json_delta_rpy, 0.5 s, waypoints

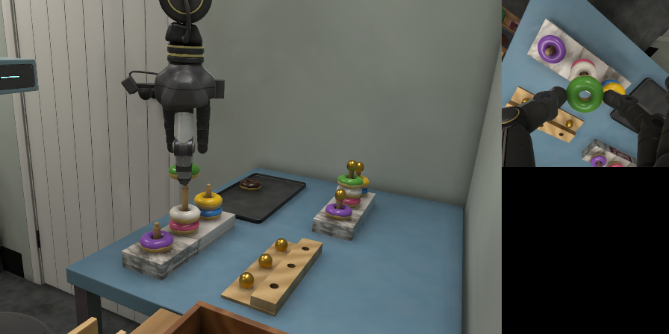R 700 0 161, -2 4 -100, -39 92 4, 47, tips 0 -37 175, 30 108 169, 0 34 177, -30 108 170. Camera 1001 -639 367, -26 92 -28, 96 28 5

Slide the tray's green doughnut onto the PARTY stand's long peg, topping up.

{"arm": {"position": {"x": 0.2, "y": 1.1, "z": -28.3}, "rotation": {"roll": -0.1, "pitch": 0.0, "yaw": 0.0}, "grip": 0.21, "thumb": {"thumb_x": 0.0, "thumb_y": 3.0, "thumb_z": 0.0}, "index": {"index_x": 0.0, "index_y": -0.1, "index_z": 0.1}, "middle": {"middle_x": 0.0, "middle_y": -3.4, "middle_z": -0.7}, "ring": {"ring_x": 0.0, "ring_y": -0.1, "ring_z": 0.1}}}
